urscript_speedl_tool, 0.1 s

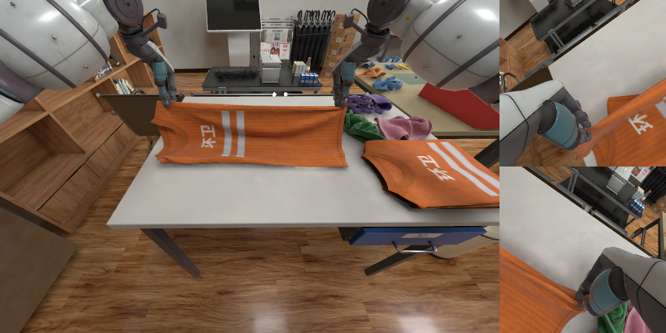R 312 256 567, 0 93 -38, 0 38 93, 0, tips 17 49 153, 27 58 153, 6 64 154. L -286 257 565, 0 92 -39, 0 -39 -92, 0, tips 23 -46 154, 32 -65 155, 6 -62 154. Base. Head 0 46. Camera 1219, 0 72 70, 100 0 0

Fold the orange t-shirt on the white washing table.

speedl(in_tool([-0.001, 0.088, 0.032, 0.07, -0.06, 0.03]), a=5) # right
rq_move(255) # right
set_thumb([0.000, 0.000, 0.000]) # right
set_index([0.000, 0.000, 0.000]) # right
set_middle([0.000, 0.000, 0.000]) # right
speedl(in_tool([0.000, -0.093, 0.040, 0.00, 0.00, 0.00]), a=5) # left
rq_move(255) # left
set_thumb([0.000, 0.000, 0.000]) # left
set_index([0.000, 0.000, 0.000]) # left
set_middle([0.000, 0.000, 0.000]) # left
set_base([0.000, 0.000, 0.00])
set_head([0.00, 0.00])
